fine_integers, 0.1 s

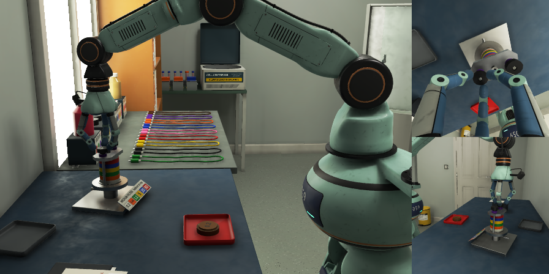R 637 -144 179, -1 0 -100, -92 -39 1, 29, tips 0 -24 146, 19 10 146, -14 17 146. Base. Camera 416 1029 516, -5 -96 -26, -100 5 0
63694,-14353,17879,26099,-17370,-43,2882,0,-2369,14621,1903,1012,14632,-1445,1656,14604,0,0,0

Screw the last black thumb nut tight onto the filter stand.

63589,-14448,19679,27577,-14908,-34,5191,0,-3269,14621,2903,1612,14632,-3045,1856,14604,-20,2,0
